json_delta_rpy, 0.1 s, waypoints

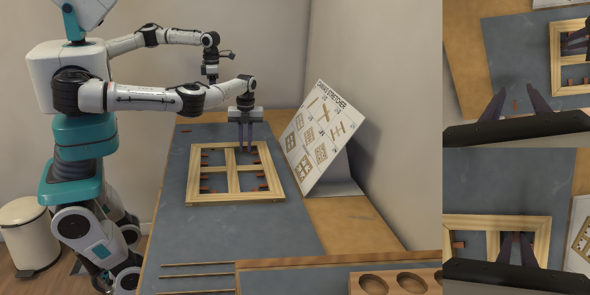R 598 -72 31, 0 1 -100, 92 -38 0, 19. L 540 160 153, 0 0 -100, -23 -97 0, 58. Base. Camera 178 -1150 613, 26 86 -45, 95 -30 -3

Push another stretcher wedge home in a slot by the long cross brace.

{"right": {"position": {"x": 3.2, "y": 3.1, "z": -0.1}, "rotation": {"roll": 0.0, "pitch": 0.0, "yaw": 6.2}, "grip": 0.14}, "left": {"position": {"x": 0.5, "y": 0.3, "z": 0.4}}, "base": {"forward": -0.7, "left": 0.0, "turn_left": 0.0}}
